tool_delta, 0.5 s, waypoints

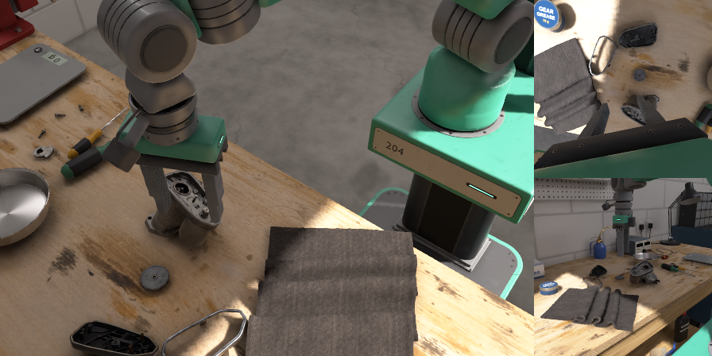R -118 534 429, 1 100 1, -98 1 22, 60. Camera 682, -2 75 66, 100 3 0

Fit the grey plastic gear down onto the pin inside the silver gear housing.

R534562588499501484500
